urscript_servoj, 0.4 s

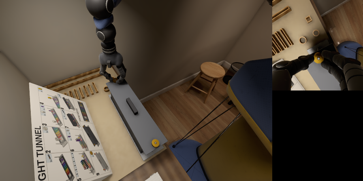R joints 107 62 -124 122 -71 -3 -23, 600 -406 156, 0 -1 -100, -98 18 0, 18, tips 0 -20 175, 15 20 177, -15 20 178. Torso joints 842. Base. Camera 549 94 663, -9 -62 -78, -99 13 1
servoj([1.8759, 1.0846, -2.1630, 2.1210, -1.2314, -0.0540, -0.4076])
rq_move(225)
set_thumb([0.000, -0.020, 0.175])
set_index([0.015, 0.020, 0.177])
set_middle([-0.015, 0.020, 0.178])
set_torso([0.842])
set_base([0.000, 0.000, 0.0000])

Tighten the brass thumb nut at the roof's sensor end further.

servoj([1.8656, 1.0893, -2.1468, 2.1209, -1.2416, -0.0584, -0.0430])
rq_move(251)
set_thumb([0.000, 0.000, 0.167])
set_index([0.015, 0.003, 0.171])
set_middle([-0.015, 0.001, 0.171])
set_base([0.000, 0.000, -0.0002])
